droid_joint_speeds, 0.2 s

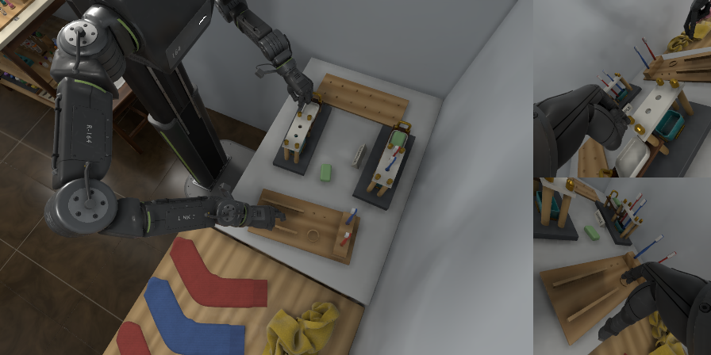R joints 78 62 -129 103 18 -14 64, 441 -267 122, 0 0 -100, 82 57 0, 81, tips 13 -11 103, 20 89 104, 5 89 105, -8 34 56, -18 33 50. L joints -17 24 -23 130 3 -53 19, 381 107 178, 21 -14 -97, -93 29 -24, 0, tips 17 -37 68, 15 -38 104, 5 -37 62, -9 -34 56, -19 -32 50. Torso joints 924. Base. Camera 613 -443 978, -25 32 -92, 88 46 -8

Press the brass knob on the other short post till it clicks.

[0.00, 0.00, 0.00, 0.00, 0.00, 0.00, 0.00, 0.00, 0.000, 0.000, 0.000, 0.000, 0.000, 0.000, 0.000, 0.000, 0.000, 0.000, 0.000, 0.000, 0.000, 0.000, 0.000, -0.02, -0.01, -0.01, -0.05, -0.03, 0.06, 0.00, 1.00, 0.000, 0.000, 0.000, 0.002, 0.004, -0.005, 0.000, 0.000, 0.000, 0.000, 0.000, 0.000, 0.000, 0.000, 0.000, 0.000, 0.000, 0.000, 0.00]
